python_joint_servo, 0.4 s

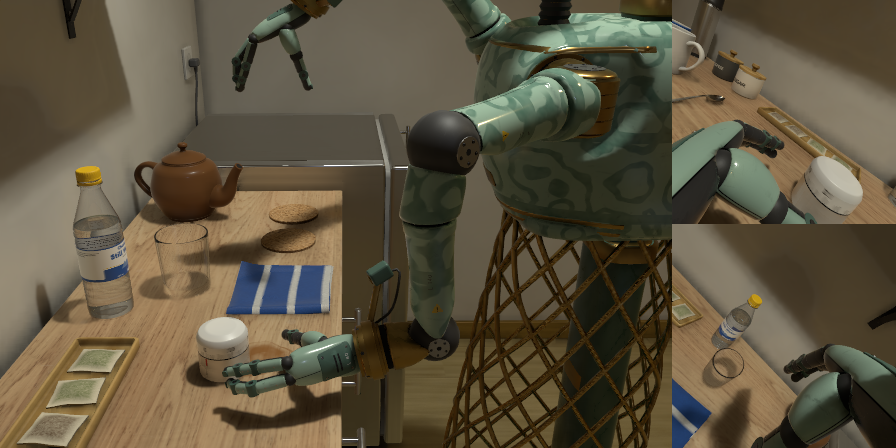R joints 144 -4 52 71 123 61 -120, 460 20 304, 0 0 -100, 100 0 0, 81, tips 13 -10 103, 18 89 104, 3 90 105. L joints 92 37 -5 95 -34 82 81, 455 327 44, 79 -54 -28, -56 -83 0, 81, tips 13 10 103, 18 -89 104, 3 -89 105. Torso joints 672. Camera 357 927 459, 1 -92 -39, -100 -1 -1
right.servo_j([2.519, -0.069, 0.902, 1.239, 2.146, 1.070, -2.089])
right.gripper.move(0.081)
right.move_thumb(0.013, -0.010, 0.103)
right.move_index(0.018, 0.089, 0.104)
right.move_middle(0.003, 0.090, 0.105)
left.servo_j([1.614, 0.644, -0.086, 1.661, -0.586, 1.431, 1.420])
left.gripper.move(0.081)
left.move_thumb(0.013, 0.010, 0.103)
left.move_index(0.018, -0.089, 0.104)
left.move_middle(0.003, -0.089, 0.105)
torso.move(0.672)

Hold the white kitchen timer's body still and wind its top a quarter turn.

right.servo_j([2.518, -0.068, 0.901, 1.238, 2.145, 1.070, -2.090])
left.servo_j([1.567, 0.604, -0.031, 1.589, -0.542, 1.387, 1.418])
left.gripper.move(0.078)
left.move_thumb(0.013, 0.006, 0.104)
left.move_index(0.018, -0.083, 0.105)
left.move_middle(0.003, -0.084, 0.105)
